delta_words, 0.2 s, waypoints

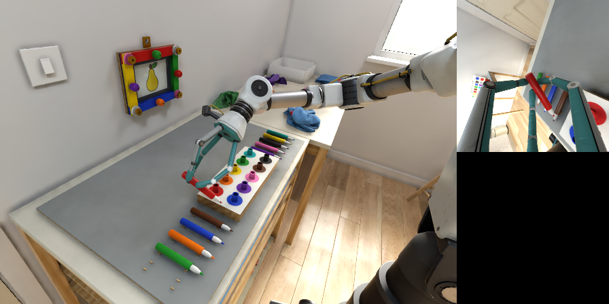R -50 383 437, -50 56 -66, 43 82 37, 21, tips 0 -17 199, 16 9 199, -14 7 198. Base. Camera 529, 5 56 83, 100 -9 0

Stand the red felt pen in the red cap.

R right 22 up 23 away 37 tipnear 3 ccw 1 tipleft 18 close 15t500501500i494497498m504499499 B500500500
